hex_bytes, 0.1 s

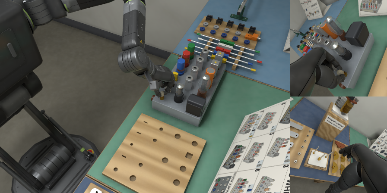R -328 560 100, 0 100 0, 72 0 -70, 96, tips 15 -12 123, 21 106 124, 4 106 125, -13 107 122, -28 104 102. L 60 733 627, 0 100 1, -89 0 -46, 2, tips 15 -33 124, 16 -58 126, 6 -44 72, -10 -42 64, -22 -41 57. Base. Camera 807, 0 77 64, 100 1 0

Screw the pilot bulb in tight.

800800800800800800000800800800800800800800800800800800800800800800800800800800800800FFF7FB7F380180E801800800800800800800800800800800800800800
